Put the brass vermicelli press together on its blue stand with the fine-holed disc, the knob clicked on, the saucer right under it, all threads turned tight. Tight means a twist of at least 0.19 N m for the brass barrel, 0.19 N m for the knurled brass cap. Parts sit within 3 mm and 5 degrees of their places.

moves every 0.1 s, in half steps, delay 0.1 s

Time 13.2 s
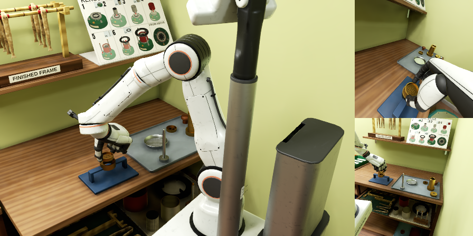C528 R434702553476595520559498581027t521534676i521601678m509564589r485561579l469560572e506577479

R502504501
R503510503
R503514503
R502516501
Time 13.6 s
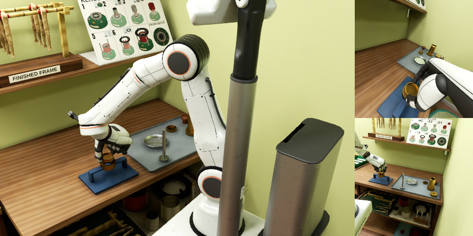C528 R435705553476595520559498581027t521534676i521601678m509564589r485561579l469560572e505577479

R503516499
R503514499t500510498i501490498
Rt500503499i500496499
Rt500499500i500501500
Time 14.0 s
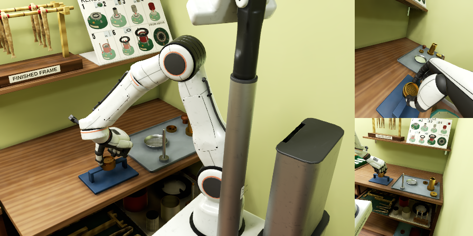C528 R435707553476595520559498581028t521533676i521601678m509564589r485561579l469560572e503578480

Rt500499500
Rt500499500i500502500
Rt500498500i500502500
Rt500494500i500505500m500499503r500499502l500499502
Rm500499508r500500505l499500504
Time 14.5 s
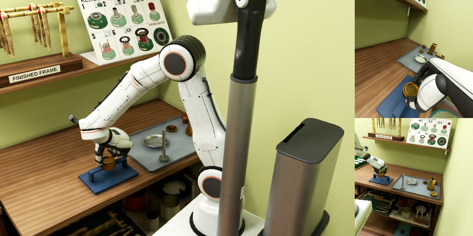C528 R435707553476595520559498581032t521531676i521604678m509564589r485561580l469560572e503578480

Rm500497511r500498505l500498505
Rt501499500m500499510r501495506l502497508
Rm500500508r500497506l502496505
Rr500498505l501499503
